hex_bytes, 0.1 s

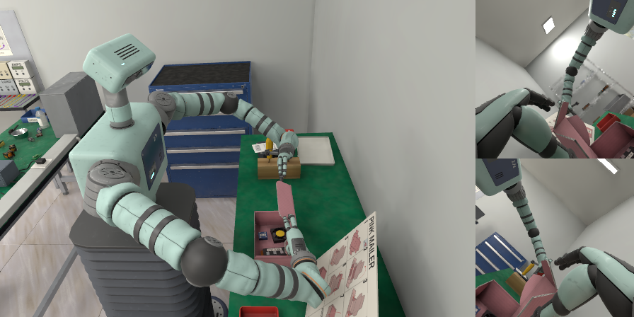R 103 718 684, -8 62 78, -1 -78 62, 81, tips 13 -11 103, 18 88 105, 3 90 106. L 115 718 967, -14 62 -78, 6 79 61, 81, tips 12 10 103, 18 -89 104, 3 -90 106. Base. Camera 1745, -3 55 84, 100 6 0

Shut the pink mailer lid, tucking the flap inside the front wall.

7C48528657F88138170008008008008008008008008008007C27B785C8008157E601A800800800800800800800800800800800800
